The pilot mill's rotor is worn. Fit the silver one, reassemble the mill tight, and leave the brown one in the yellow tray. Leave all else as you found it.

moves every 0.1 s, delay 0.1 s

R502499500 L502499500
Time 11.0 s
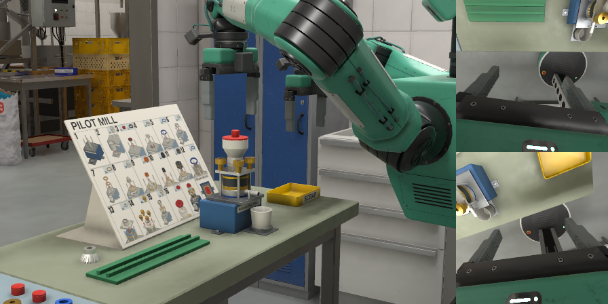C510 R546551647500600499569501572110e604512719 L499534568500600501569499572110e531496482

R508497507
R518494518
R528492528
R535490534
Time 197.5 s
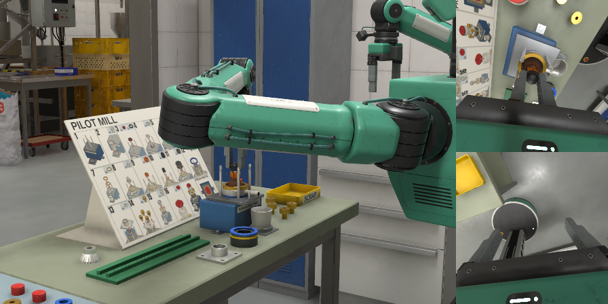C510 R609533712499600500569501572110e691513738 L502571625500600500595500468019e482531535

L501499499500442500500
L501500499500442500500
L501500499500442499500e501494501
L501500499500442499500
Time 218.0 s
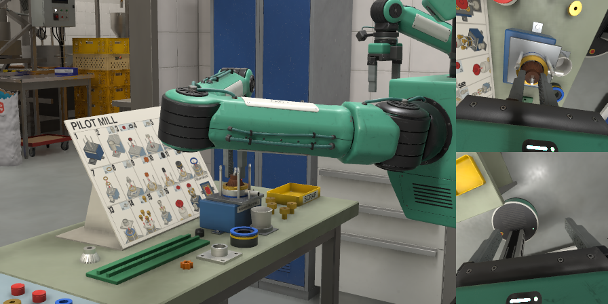C510 R608533712499600500569501572110e691513738 L502576625500600500583500445023e482532534

L501452500e502479508
L507457510
L518475526
L525494538
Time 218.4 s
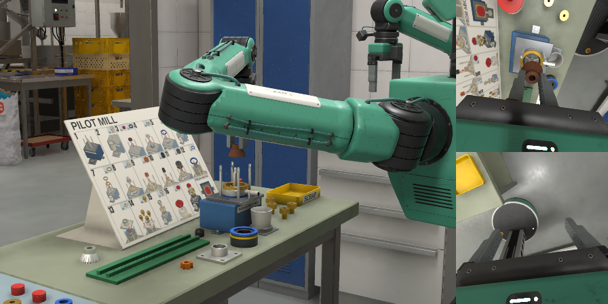C510 R609533712499600500569500572110e691513738 L504558628500600500583500445023e482524538

L528507543e497494550
L529514543e500496551
L529516542e502498550
L530516542e505501552
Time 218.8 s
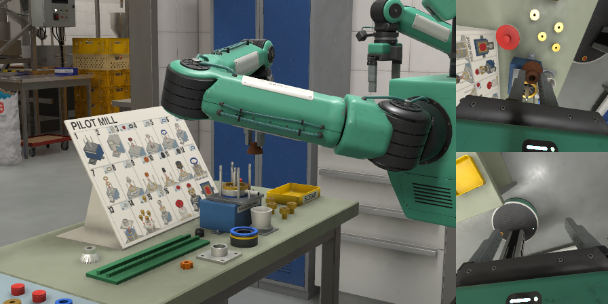C510 R609534713500600500569501572110e691513738 L516562647499600499583500445023e481521559

L529516543e507502551
L529516543e510504551
L529516542e513504550
L528516542e515506548
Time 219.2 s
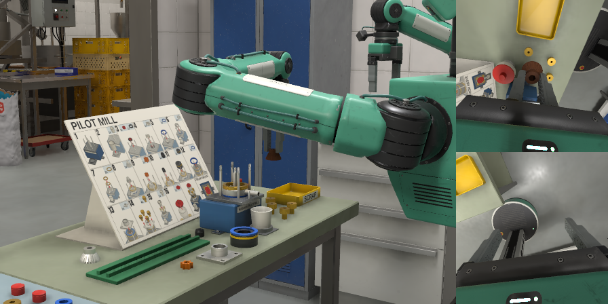C510 R609533713499600500569501572110e691513738 L529569666500600499583500445023e484521582

L528517542e518507548
L526523538e517511542
L521530531e515517535
L514533520e510520524
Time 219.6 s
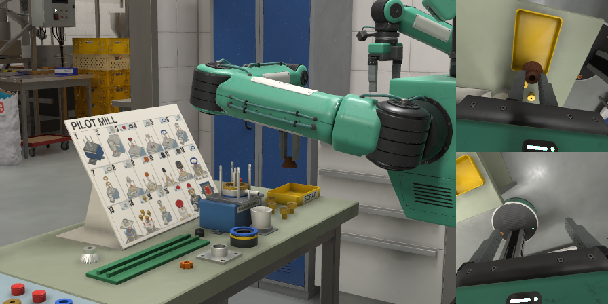C510 R609533713499600500569501572110e691513738 L541579684499600499583500445023e492524602

L506531509e504519512
L501521502e501513505
L500509499e500505501
hold
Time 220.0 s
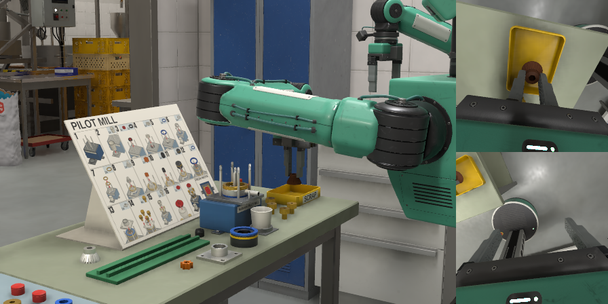C510 R609533713499600500569501572110e691513738 L543590688500600500583500445023e495531609

hold
hold
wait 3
L499499498
hold
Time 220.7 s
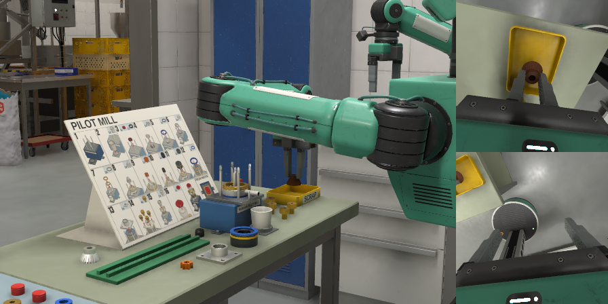C510 R609533713499600500569501572110e691513738 L543590688499600500583500445023e495531609

hold
hold
L500511499
L500522499
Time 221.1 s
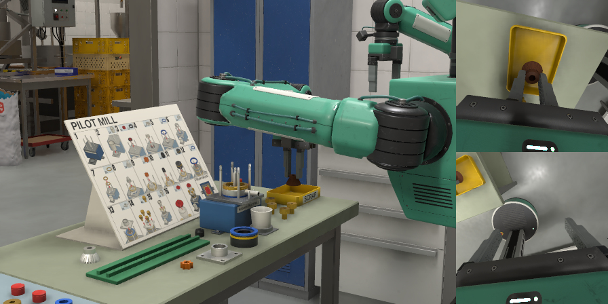C510 R609533713499600500569501572110e691513738 L543591688499600500583501445023e494531609

L500525499
L500520498
L501511498
hold
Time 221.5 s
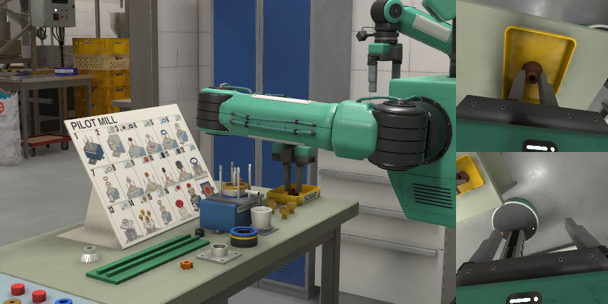C510 R609533713499600500569501572110e691513738 L543600688499600500583500445023e494537609

hold
hold
L500502498500501499513
hold
L500500499
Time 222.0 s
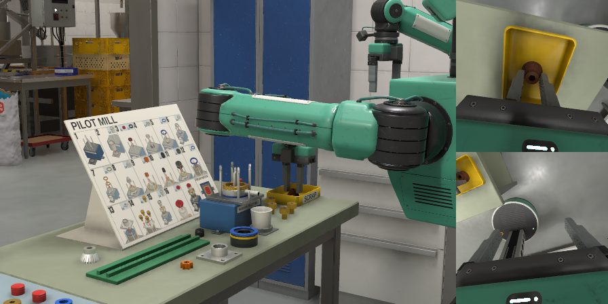C510 R609534713499600500569501572110e691513738 L543601688500600500583500444036e494537609

hold
L500496499
L500485499
L499471498e501482499
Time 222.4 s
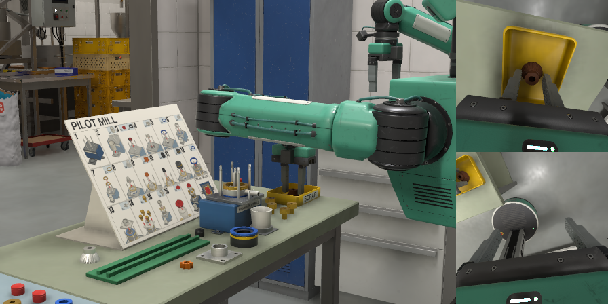C510 R609533713499600500569501572110e691513738 L543601688500600500583500444036e494537609

L497458495
L494451491
L487452484
L479458476
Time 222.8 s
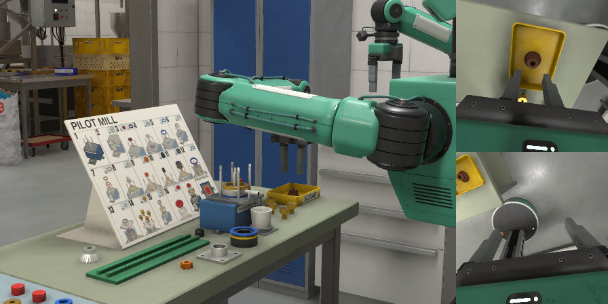C510 R609533713499600500569501572110e691513738 L542584687500600500583500444036e493528606

L472469468e486485465
L467478463
L465486461
L464491460
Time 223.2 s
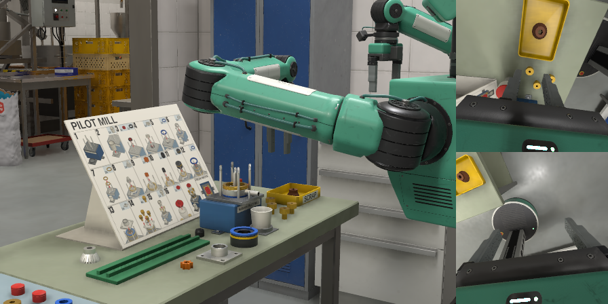C510 R609533713499600500569501572110e691513738 L530570674500600500583500444036e487522591

L464493459e488502454
L464494459500499501500e490501451
L464493459e493503453
L464493459e495506453
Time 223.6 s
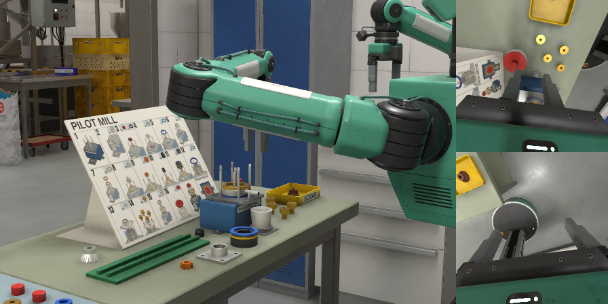C510 R609533713499600500569501572110e691513738 L514567657500600500583500444036e482523570

L464493460e498505455
L464493460e500506456
L464493460e502507458
L464493460e504506460
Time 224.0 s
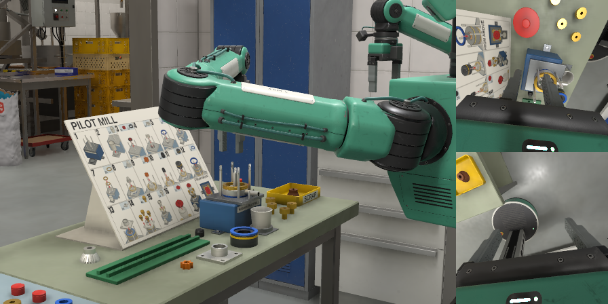C510 R609533712499600500569501572110e691513738 L498564640500600501583500445036e481525549

L464493460e506505462
L464493460e507506464
L465493460e508506467
L465493460e508507471
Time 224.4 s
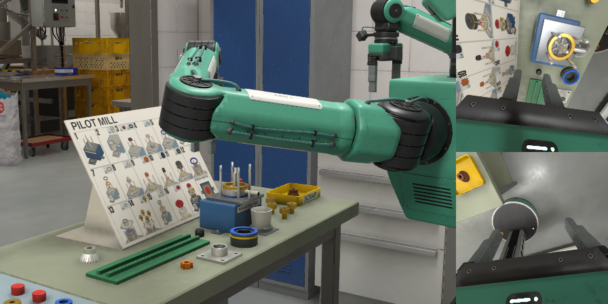C510 R609533712499600500569501572110e691513738 L482561622500600501583500445036e483528531

L464493460e509506472
L464493460e509505475
L465493460e509506477
L465493460e508505481
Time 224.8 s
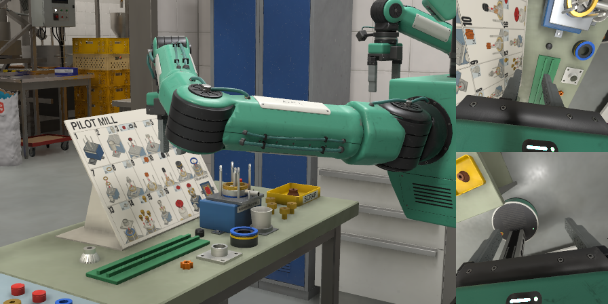C510 R608533712499600500569501572110e691513738 L466559605500600501583500445036e487530517

L464493461e507502485
L464493461
L464493460499500501500
L465496460
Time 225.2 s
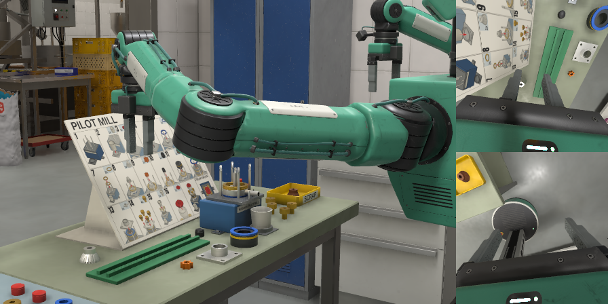C510 R608533712499600500569501572110e691513738 L450556587501600501583500445036e491532509

L466504461
L468514464
L474528471
L482541480
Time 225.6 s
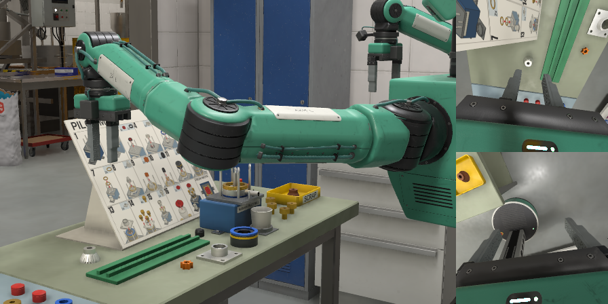C510 R608533712499600500569501572110e691513738 L434558570501600500583499445036e493534505

L491548489
L498551495
L501549499e505507494
L502544500e502504497
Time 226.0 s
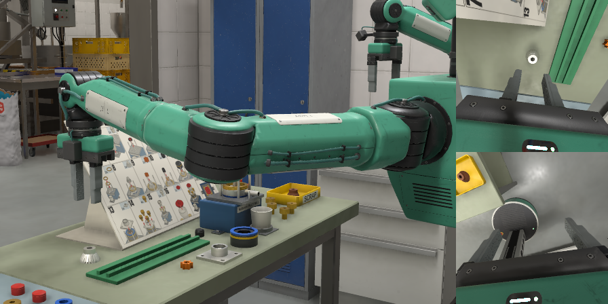C510 R608533712499600500569500572110e691513738 L429579564500600500583500445036e495539501

L502534500
L502524500
L502512501
hold
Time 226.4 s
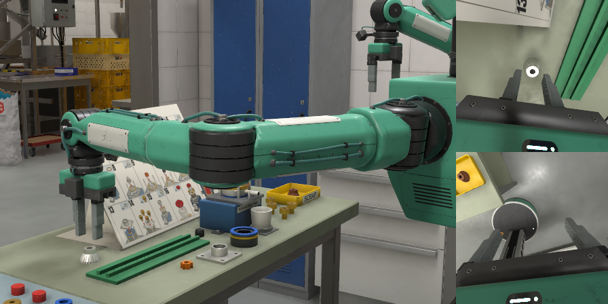C510 R608533712500600500569500572110e691513738 L429595564500600500583500445036e496541499

L501498500
hold
hold
hold
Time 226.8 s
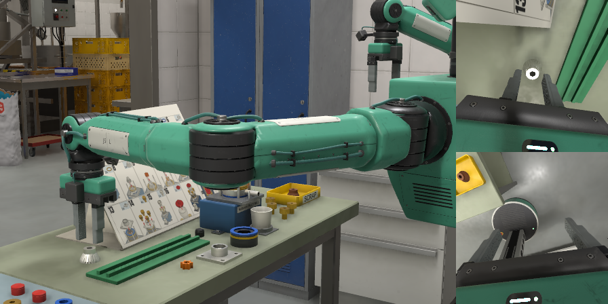C510 R608533712500600500569500572110e691513738 L429596564500600500583500445036e496541499

L502498501
L503498502
hold
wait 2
L500504497500502500500
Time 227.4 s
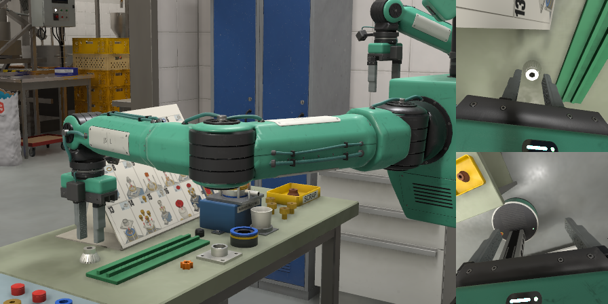C510 R608533712500600500569500572110e691513738 L429596565500600500583500445036e496541499

L500510495
L500511495500501500500
L501509498
L501504499
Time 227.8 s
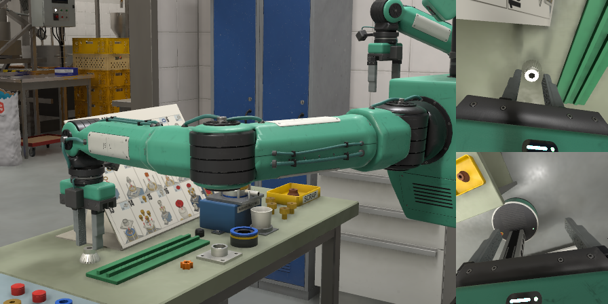C510 R608533712500600500569500572110e691513738 L429600563500600500582500443036e497542499

hold
hold
hold
L501499500500501500464
hold
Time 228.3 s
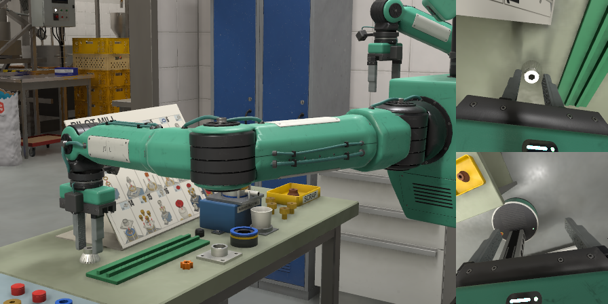C510 R608533712500600500569500572110e691513738 L429601563500600500582500443036e497542499

hold
hold
L502491500
L502477500
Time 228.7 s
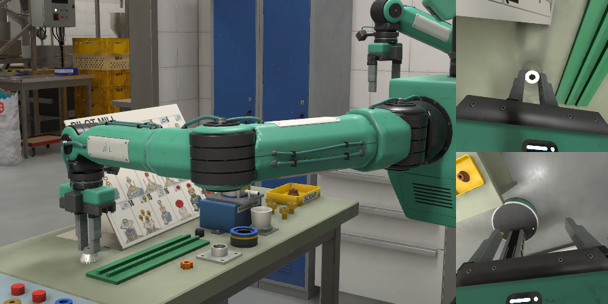C510 R608533712499600500569500572110e691513738 L429601563500600500582500442023e497542499

L501462500
L501451501
L505447504500499501500
L513449510500498500500
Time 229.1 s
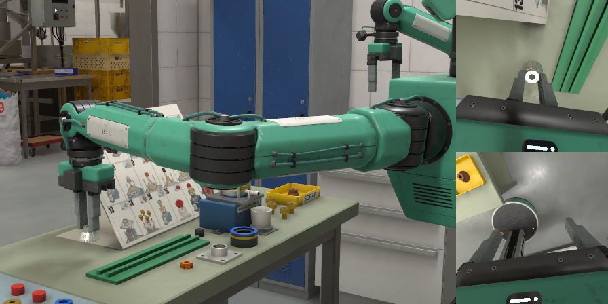C510 R608533712500600500569500572110e691513738 L429587563500600500582500442023e496540499

L523458519500497500500e497491506
L533471527500497500500e497492505
L539481531500496500500e498494504
L542486533500496499500
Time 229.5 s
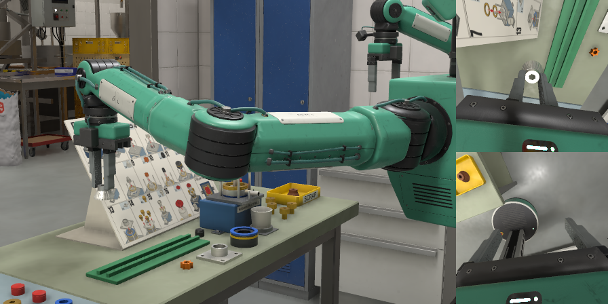C510 R608533712500600500569500572110e691513738 L438569571499600500584501446023e496537501

L543488535500496499500
L543489535500496499500
L542488535501496500500
L542488535501495500500
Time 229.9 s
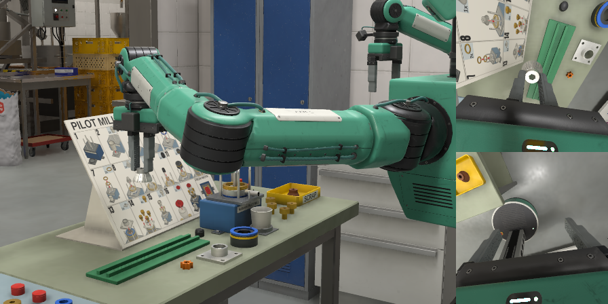C510 R608533712500600500569500572110e691513738 L455564586500600499587500451023e493535504

L543489534500495499500e490489520
L543489534500496499500
L543488535501496500500
L542489535501496500500
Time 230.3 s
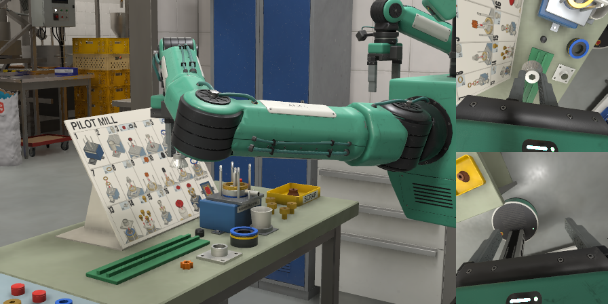C510 R608533712500600500569500572110e691513738 L473559600499600500590500457023e489531513

L542489534500496499500
L542489534500496499500e490484536
L539493532500497499500e492484534
L535502527500497500500
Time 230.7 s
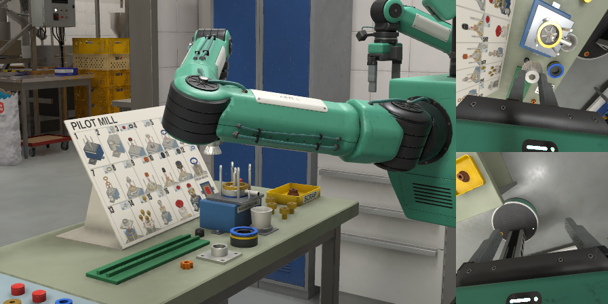C510 R608533712500600500569500572110e691513738 L491555616499600500593500463023e485526526

L525511519
L513517509501499499500
L504514502
hold
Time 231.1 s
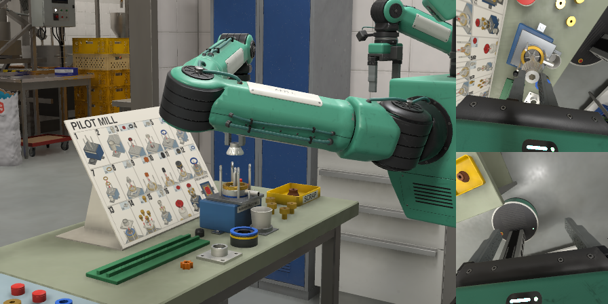C510 R609533713499600500569501572110e691513738 L502559625500600500594500465023e483524536

hold
hold
L501499500
hold
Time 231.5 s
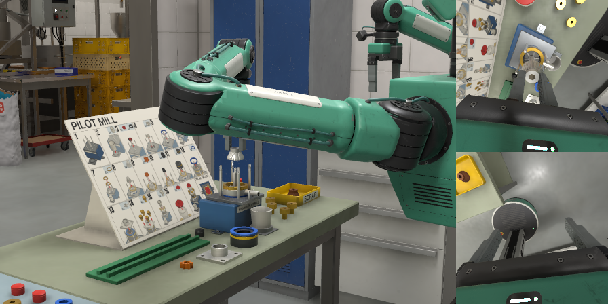C510 R609533712499600500569501572110e691513738 L502560625500600500594500466023e482525535

hold
L500500499
hold
L501499499
hold
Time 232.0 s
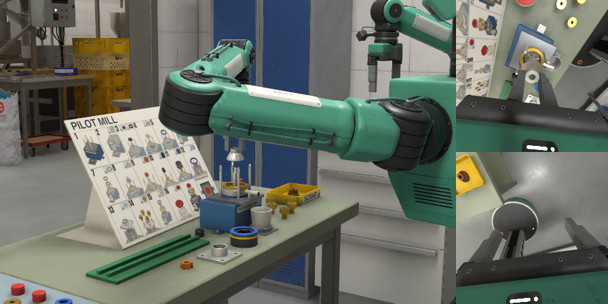C510 R609533712499600500569501572110e691513738 L502561625500600500594500466023e482525535

hold
L501504499
L501509499
L501511499
L500511499
